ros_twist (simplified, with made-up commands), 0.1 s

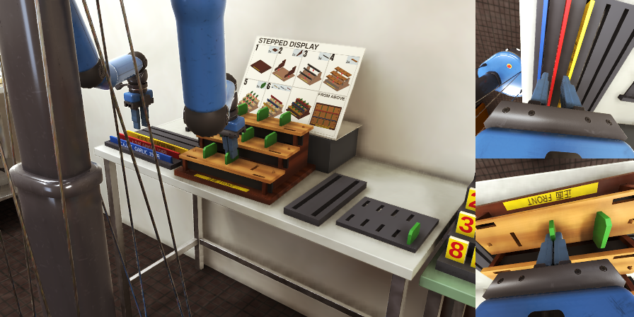R 471 -64 99, 17 -2 -98, 9 100 0, 7. L 541 351 103, 1 0 -100, 98 -18 1, 27. Base. Camera -677 -716 636, 81 44 -39, 48 -88 0

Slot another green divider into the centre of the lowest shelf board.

right_twist: {linear: {x: -0.003, y: 0.004, z: 0.015}, angular: {x: -0.01, y: -0.02, z: 0.00}}
right_gripper: {position: 0.028}
left_twist: {linear: {x: 0.000, y: 0.000, z: 0.000}, angular: {x: 0.00, y: 0.00, z: 0.00}}
left_gripper: {position: 0.027}
cmd_vel: {linear: {x: 0.000, y: 0.000}, angular: {z: 0.00}}
